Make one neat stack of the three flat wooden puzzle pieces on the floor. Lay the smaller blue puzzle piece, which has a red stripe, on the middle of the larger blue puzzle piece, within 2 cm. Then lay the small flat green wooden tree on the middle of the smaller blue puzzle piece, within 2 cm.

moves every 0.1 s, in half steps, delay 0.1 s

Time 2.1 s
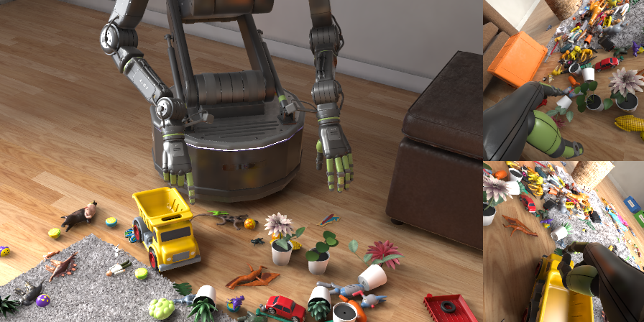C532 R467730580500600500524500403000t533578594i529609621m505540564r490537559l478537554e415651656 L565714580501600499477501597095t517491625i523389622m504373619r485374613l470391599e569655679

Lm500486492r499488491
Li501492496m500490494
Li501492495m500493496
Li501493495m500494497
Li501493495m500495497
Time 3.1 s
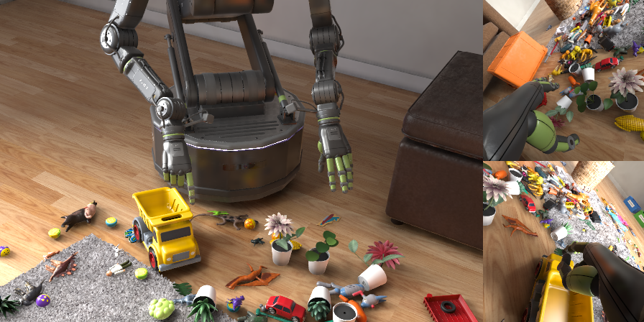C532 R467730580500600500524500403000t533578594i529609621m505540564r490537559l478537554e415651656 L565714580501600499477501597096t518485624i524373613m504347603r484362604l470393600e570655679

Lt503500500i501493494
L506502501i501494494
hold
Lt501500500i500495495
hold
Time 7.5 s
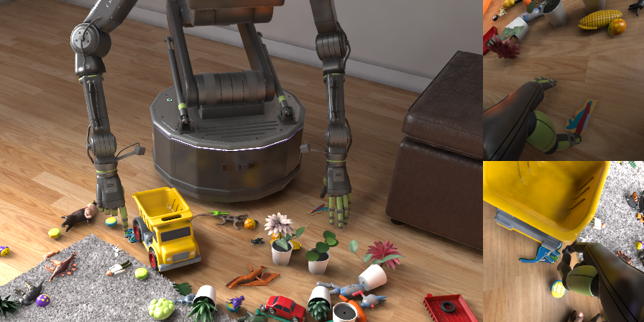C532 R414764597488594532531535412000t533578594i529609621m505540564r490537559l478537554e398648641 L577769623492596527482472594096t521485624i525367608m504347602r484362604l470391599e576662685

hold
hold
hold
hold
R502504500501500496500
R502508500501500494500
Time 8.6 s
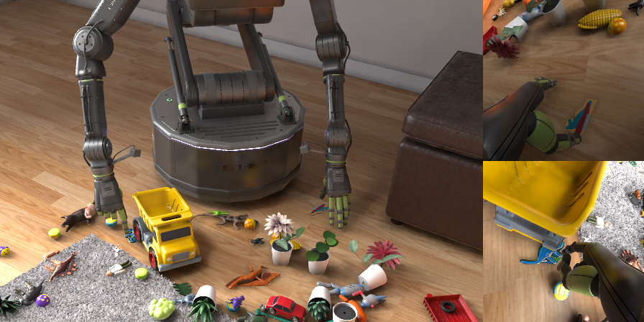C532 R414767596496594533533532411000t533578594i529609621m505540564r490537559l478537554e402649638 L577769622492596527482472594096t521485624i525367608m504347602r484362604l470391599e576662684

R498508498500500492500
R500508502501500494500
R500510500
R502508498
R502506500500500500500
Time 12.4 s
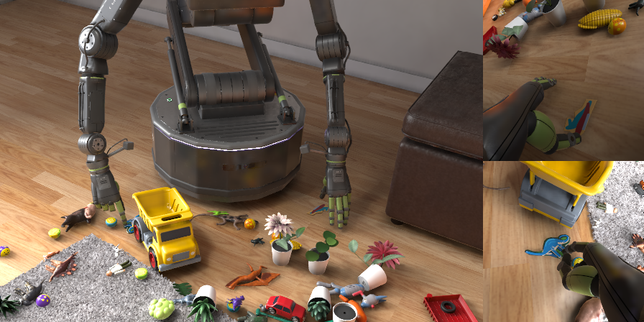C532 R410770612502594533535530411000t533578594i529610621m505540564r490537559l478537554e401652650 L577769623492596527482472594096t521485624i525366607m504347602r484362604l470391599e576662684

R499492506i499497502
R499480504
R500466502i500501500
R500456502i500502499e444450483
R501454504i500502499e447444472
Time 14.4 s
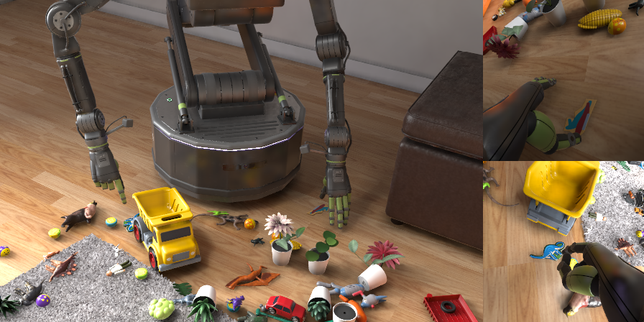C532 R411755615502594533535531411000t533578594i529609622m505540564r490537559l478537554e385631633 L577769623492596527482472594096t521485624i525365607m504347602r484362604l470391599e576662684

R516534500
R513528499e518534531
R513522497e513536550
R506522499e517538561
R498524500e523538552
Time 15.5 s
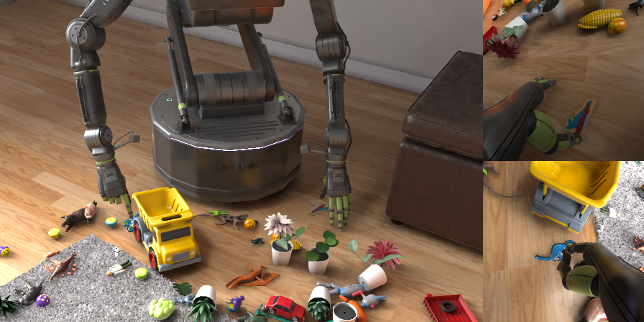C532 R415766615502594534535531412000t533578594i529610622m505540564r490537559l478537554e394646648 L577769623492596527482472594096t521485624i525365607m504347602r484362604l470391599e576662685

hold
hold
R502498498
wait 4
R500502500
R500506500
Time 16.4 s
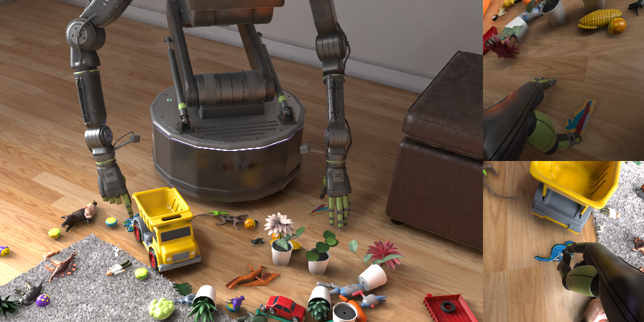C532 R415766615502594534535531412000t533578594i529610622m505540564r490537559l478537554e394646648 L577769623492596527482472594096t521485624i525365607m504347602r484362604l470391599e576662685

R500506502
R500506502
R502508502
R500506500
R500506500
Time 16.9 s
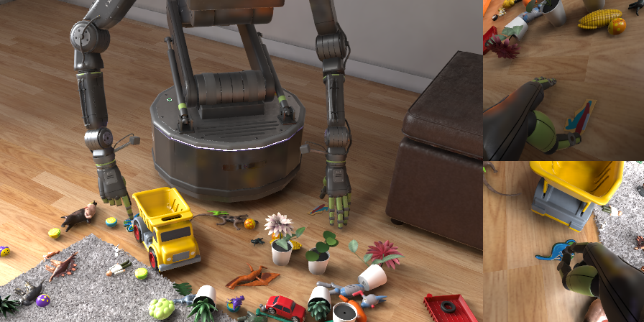C532 R415769616502594534535531412000t533578594i529610622m505540564r490537559l478537554e397649650 L577769623492596527482472594096t521485624i525365607m504347602r484362604l470391599e576662685

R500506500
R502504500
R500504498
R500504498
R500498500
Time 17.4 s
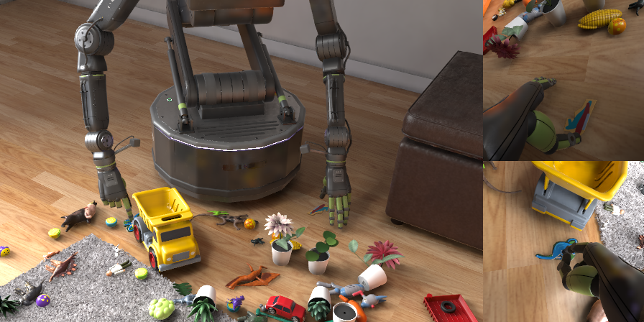C532 R415770615502594534535531411000t533578594i529609622m505540564r490537559l478537554e399650651 L577769623492596527482472594096t521485624i525365607m504347602r484362604l470391599e576662685

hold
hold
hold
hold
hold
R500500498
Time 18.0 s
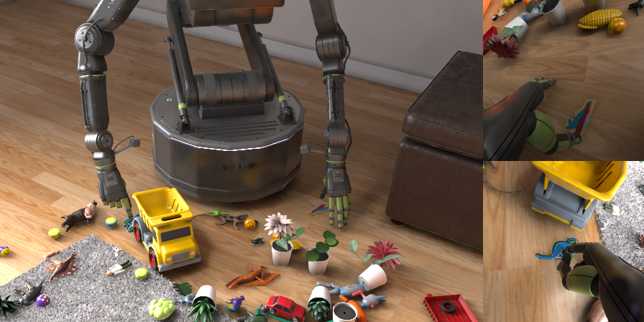C532 R415770615502594534535531412000t533578594i529609622m505540564r490537559l478537554e399650651 L577769623492596527482472594096t521485624i525365607m504347602r484362604l470391599e576662685

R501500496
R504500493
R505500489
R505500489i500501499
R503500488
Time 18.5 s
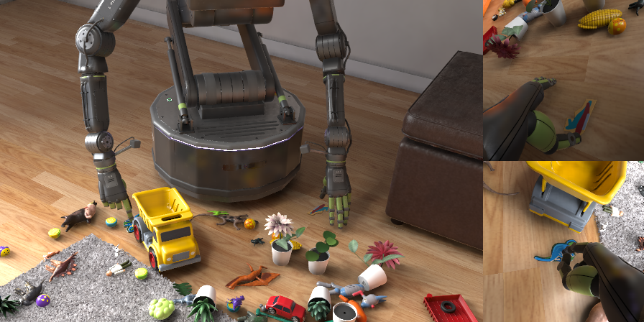C532 R415770613502594533535531411000t533578594i529609622m505540564r490537559l478537554e400650650 L577769623492596527482472594096t521485624i525365607m504347602r484362604l470391599e576662685

R502500490
R503498495
R502490498500500502500
R500480500
R498472502
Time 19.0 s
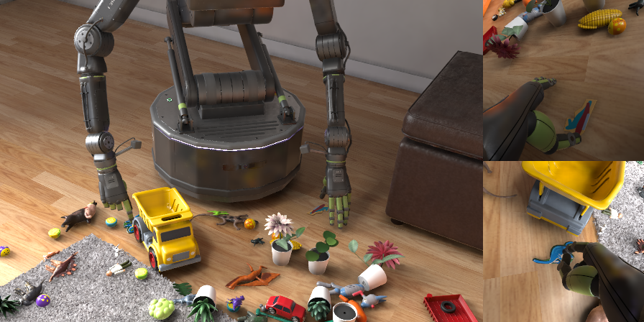C532 R416768612501594533535531411000t533578594i529610621m505540564r490537559l478537554e397648647 L577769623492596527482472594096t521485624i525365607m504347602r484362604l470391599e576662685

R501470504
R500468508
R499462512502500498500e466472515
R499446514e462472551
R495436515500502502500e458464558
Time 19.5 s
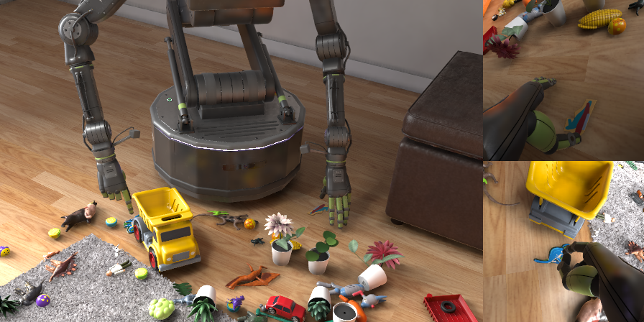C532 R415758614502594534535531412000t533578594i529610621m505540564r490537559l478537554e387640650 L577769623492596527482472594096t521485624i525365607m504347602r484362604l470391599e576662685

R493446513e466468540
R495466511e479478522
R498486508e492490508
Re498496502
R502498500
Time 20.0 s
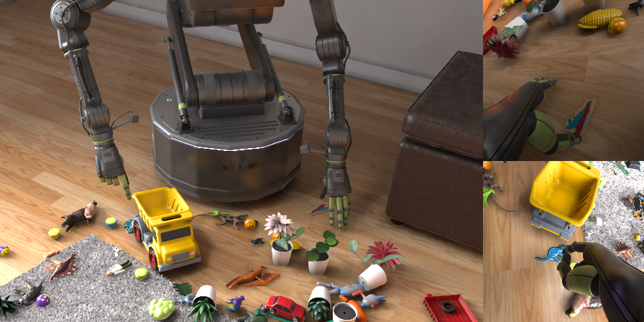C532 R414750617502594533535531411000t533578594i529610621m505540564r490537559l478537554e382634656 L577769623492596527482472594096t521485624i525365607m504347602r484362604l470391599e576662684

hold
hold
R500500500 Lt499502501i499502502m500505506r500501501
Lt496509501i496511508m499540523r500517510l500504502
Lt492518500i492521513m500588511r503567513l503530508
Lt496522498i492523513m502595473r506592479l508562492
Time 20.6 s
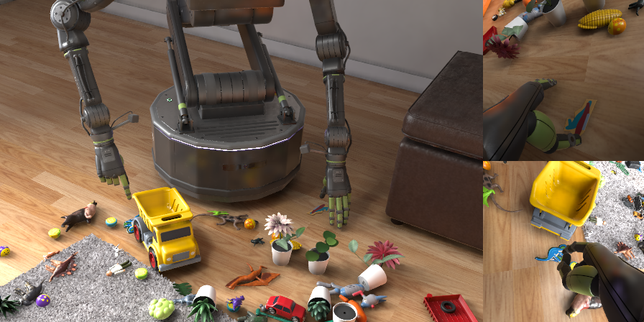C532 R414750617502594533535531411000t533578594i529610621m505540564r490537559l478537554e382634656 L577769622492596527482472594096t518491626i522373613m503374621r484375612l470395602e576662685

Lt497518497i495517508m503561453r506570454l508561461
Lt501510498m502520466r503528457l504532455
Lt502505499r501504481l501506471
Lt501501500m500501494r500501493
Lr500500495l501500496
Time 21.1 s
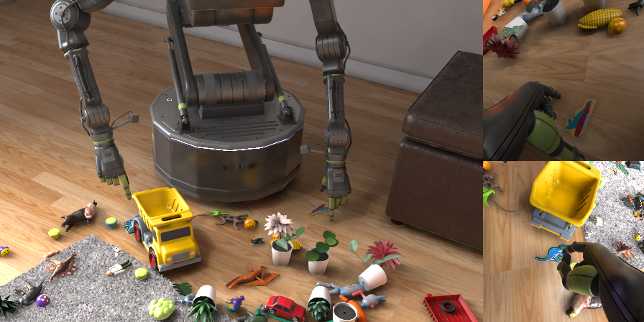C532 R414750617502594533535531411000t533578594i529610621m505540564r490537559l478537554e382634656 L577769623492596527482472594072t516512623i515394623m506456578r490460571l478461562e576662685

Lt499500500m500500497r500500498
Lr500500498
Lr500499499e517494498
Le533488491
Le536486488
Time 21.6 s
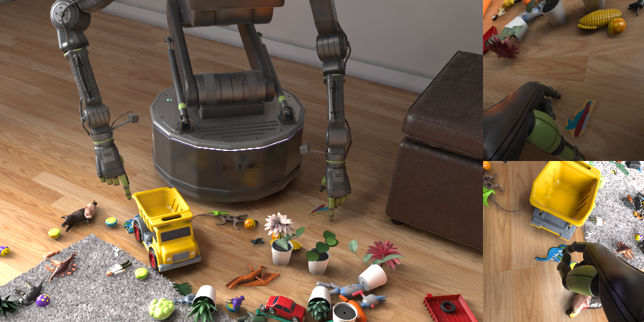C532 R414750617502594533535531411000t533578594i529610621m505540564r490537559l478537554e382634656 L577769622492596527482472594072t515512623i515394623m506456575r490460567l479461559e580660683

Le534486485
Le533486483
L502500500e529486482
Le525486479
Le523486479
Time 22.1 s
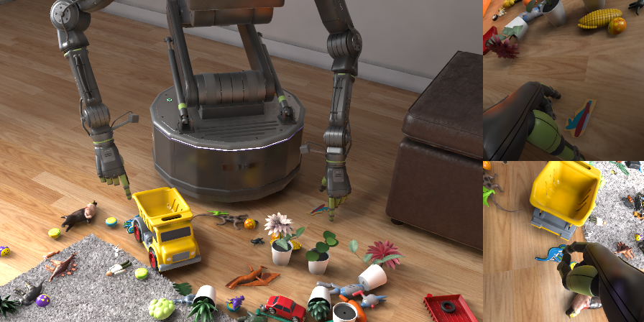C532 R414750617502594533535531411000t533578594i529610621m505540564r490537559l478537554e382634656 L577769623492596527482472594072t515512623i515394623m506456574r490460567l479461559e587657678

Le522486476
Le520486476
Le518486475
Le516486475
L502500498e514486474
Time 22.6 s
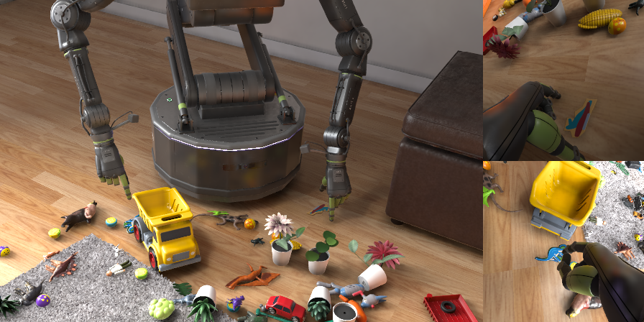C532 R414750617502594533535531411000t533578594i529610621m505540564r490537559l478537554e382634656 L577769623492596527483472595072t515512623i515394623m506456574r490460567l479461559e592653671

Le512488474
Le510488474
Le508488473
Le506488473
L500502500t500498501i500504502e504488474
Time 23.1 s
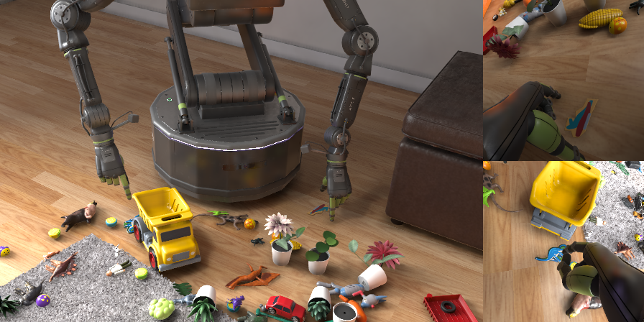C532 R414750617502594533535531411000t533578594i529610621m505540564r490537559l478537554e382634656 L577769623492596527483472595072t515512623i515394623m506456574r490460567l479461559e594650664

L498504500496496499500t500488501i500518498e500498492
L494506501493490496500t500489501e494510517
L489506502489488495500t500488499i500513492
L490506500487486495500t500490495i501511485
L492508500487486495500t500488488i500505493
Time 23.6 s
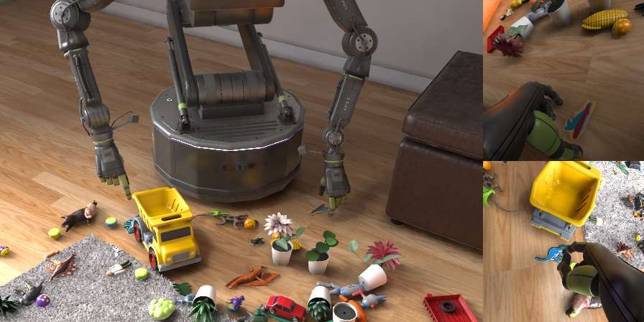C532 R414750617502594533535531411000t533578594i529610621m505540564r490537559l478537554e382634656 L576770622493598520475479595047t515498624i515415618m506456574r490460567l479461559e592652667

L491508502484486496500t500489484i500503492
L491508502484486496500t500490494i500505497m500500499r500500499
L490510500487486495500t499504503i500501498m500500499
L490510500487486495500t500500497i500500499m500500501
L489508502485486495500t500493496i501506498m500500499r500500499l500500499e471514510
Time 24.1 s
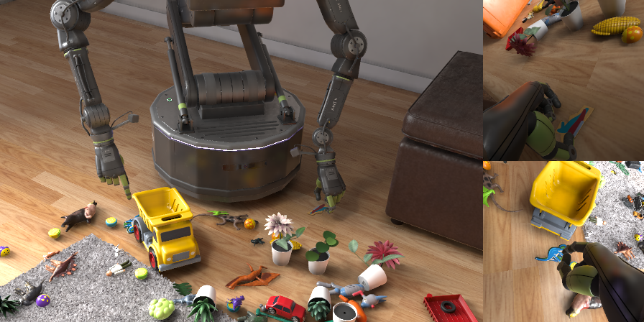C532 R414750617502594533535531411000t533578594i529610621m505540564r490537559l478537554e382634656 L573772622495600506462493592032t515487614i516423609m506456574r490460566l479461559e585658674

L492506500487486495500t500500497i500500499m500500499l500499500e475510501
L492506500490490498500t500502498m500500501r500500501l500500501e478508497
L496506501494494499500t500502497m500500501r500500501l500500501e486506499
L500502500
Lt500500499
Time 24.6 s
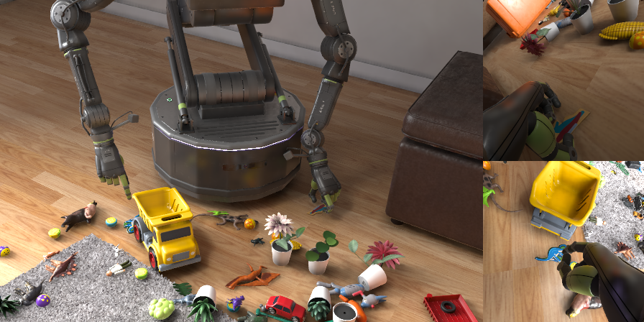C532 R414750617502594533535531411000t533578594i529610621m505540564r490537559l478537554e382634656 L572774622498600496453503588030t516484607i516422608m506456574r490460566l479461560e580660674

hold
hold
Le502498492
Le504494482
Le507494477
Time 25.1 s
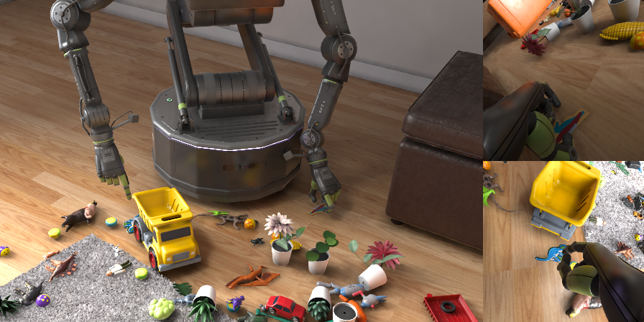C532 R414750617502594533535531411000t533578594i529610621m505540564r490537559l478537554e382634656 L571774622498600496453503588030t516484607i516422608m506456574r490460566l479461560e580659673

Le508494475
Le506494475
L500500498500500500500e504494474
Le502494474
L500502500e500494473
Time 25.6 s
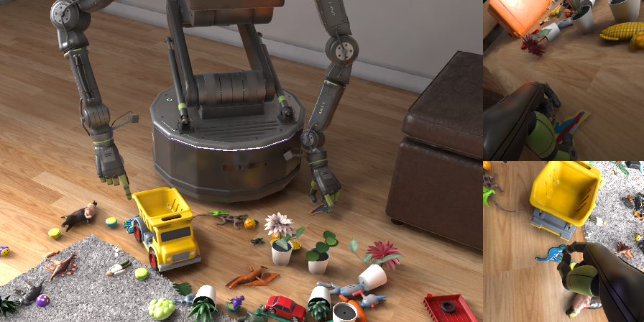C532 R414750617502594533535531411000t533578594i529610621m505540564r490537559l478537554e382634656 L572774622498600496453503588030t516484607i516422608m506456574r490460566l479461560e581657665

Le495496478
L502506500
L500510498500502500500
L498512500
L498512500
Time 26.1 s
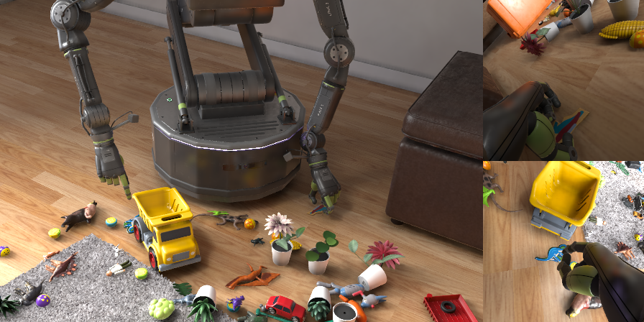C532 R414750617502594533535531411000t533578594i529610621m505540564r490537559l478537554e382634656 L571776622498600496454503589030t516484607i516422608m506456574r490460566l479461560e578658663

L498512500
L500510500
L500508500
L500508500
L500508500
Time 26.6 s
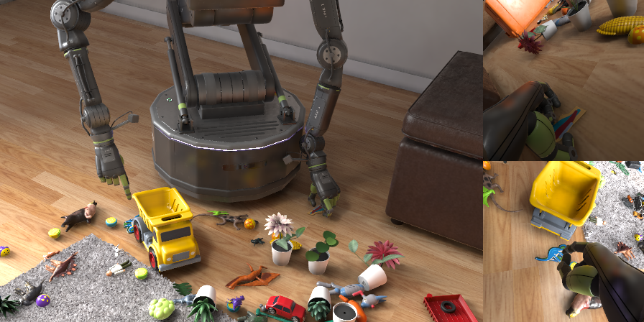C532 R414750617502594533535531411000t533578594i529610621m505540564r490537559l478537554e382634656 L571778622498600496454503589030t516484607i516422608m506456574r490460566l479461560e573659664

L500508500
L500500500
hold
hold
L500502500
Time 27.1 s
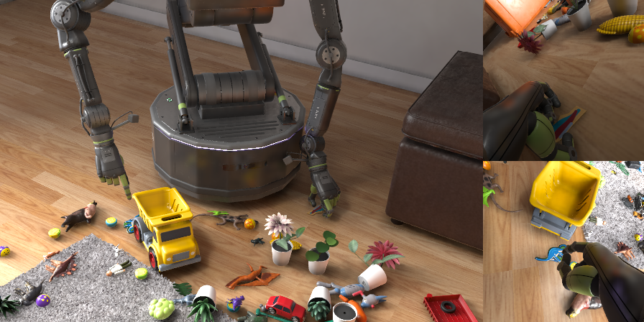C532 R414750617502594533535531411000t533578594i529610621m505540564r490537559l478537554e382634656 L571778622498600496454503589030t516484607i516422608m506456574r490460566l479461560e573659664

hold
hold
L500502500t501495499i501505500
L500504500
Lt501495500i501505500
Lt500497500i500505500
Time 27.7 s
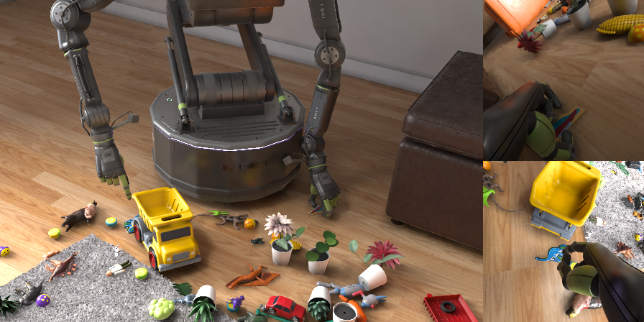C532 R414750617502594533535531411000t533578594i529610621m505540564r490537559l478537554e382634656 L571778622498600496454503589023t516480606i517427608m506456574r490460566l479461560e572660664

Li500505500
Lt500498500i500505500
Lt501498500i501505500
Lt501500500i500501500
Lt500497499i500503498m500500498r500500498l500500499
Lt500493498i501506497m500500497r500500497l501500497
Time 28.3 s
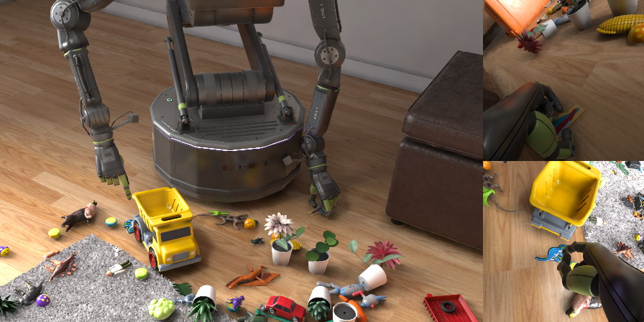C532 R414750617502594533535531411000t533578594i529610621m505540564r490537559l478537554e382634656 L571778622498600496454503589019t517478607i517432608m506456574r490460566l479461559e572660664

Lt500493498i501508497m500500497r500500497
Lt500492498i501510497m500500497r500500497l501499497
Li502510496m500500497r500500497
Lm500500497r500500497l500500498
Lt500492497m500500497r500500497l500500498
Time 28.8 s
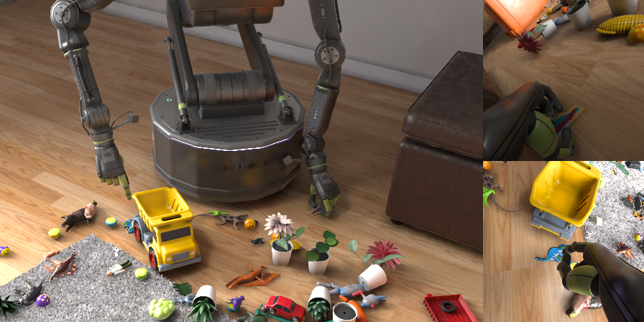C532 R414750617502594533535531411000t533578594i529610621m505540564r490537559l478537554e382634656 L571778622498600496454503589018t517477607i517432608m506456569r490460561l479460555e573660664

hold
Lm500500497r500499497l500499498
Rt500494508i498499501m500500501
Rt497473524i494498502m500501504r500501501l500500501 Lm500500497l500499498
Rt490436531i490497502m501502507r500500502l501500501 Lm500499498r499499499
Rt487426520i491496502m501501506r500501505l501501503
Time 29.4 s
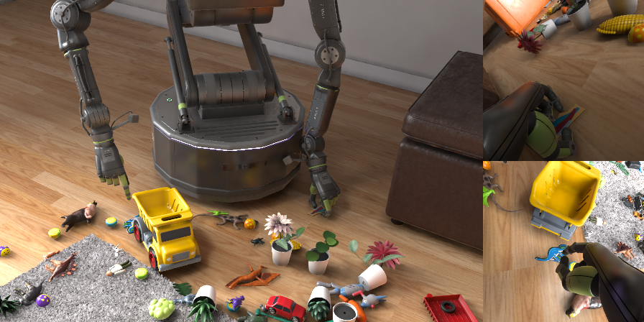C532 R414750617502594533535531411000t532561612i524609622m506541566r490538560l478537555e382634656 L571778622498600496454503589018t517477607i517431608m506456564r490459557l478459552e573660664

Rt486441504i493497501m500501505r500501504
Rt490468496m500502504l500501504 Lr500499499l500499499
Rt495486497r500501501l500501503
Rr500501501l501501501
Rr500501501l501501501
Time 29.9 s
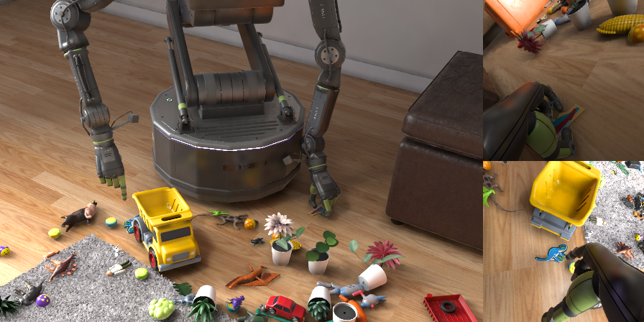C532 R414750617502594533535531411072t515488623i516606624m506543574r490539564l479539559e382634656 L571778622498600496454503589019t517477607i517431608m506455563r490458556l478458551e573660664

R500494498t500510501i500490502r500501502
R501474496504504501500t500512502i500482502 L502496498
R502450492508510500500t500514501i500484501 L503488497
R503426486512514501500t499512500i499488500 L505482495
R504410482514516501500t500510500i500488500 L508480494
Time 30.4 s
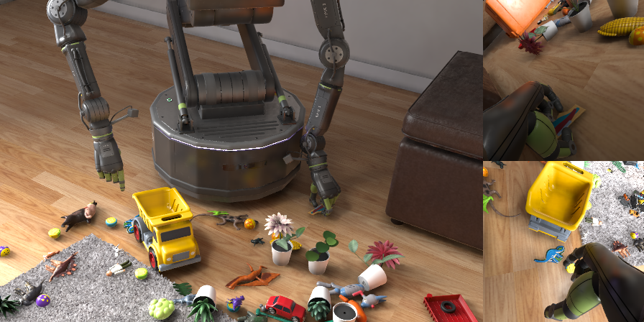C532 R415740615504592538529535411046t515504625i515586625m506543574r490540566l479539560e378628657 L572776621498600496454503589019t517477607i518432608m506455563r490458556l478458551e577658663

R511404480516520500500t500511500i500488500 L512472490
R522408474518520500500t500511500i500495500 L515462487
R543420465518520500500t500509500i500496500 L512452484500502500500
R559434456516520500500t501507499i501489498m500500499r500500499l500500499 L506442483498502500500e560460489
R572452453516518500500t500501500i500498500m500500501r499500500 L498430481492504500500e561458491
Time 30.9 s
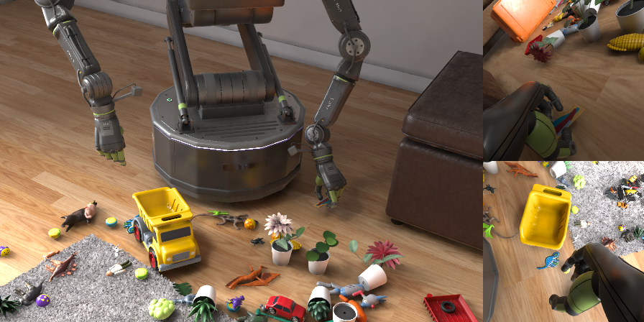C532 R424717607513586550512549414024t515519625i516572625m506543574r490540566l479539560e374620651 L575764617499600495455504589019t517477607i518432608m506455563r490458556l478458551e592650661

R581466451516516500500t501511498i501489498m500500499r500500499 L490420479487508501500e560456499
R585470450515516499500t499500500i499504501m500500501r500500501 L483410478485508501500e557456503
R584472447514516501500 L479406477485508501500e549456503
R583474449514516501500i499507501 L471408475485510503500e539462501
R585474450514516501500 L462414469483510502500e528470496
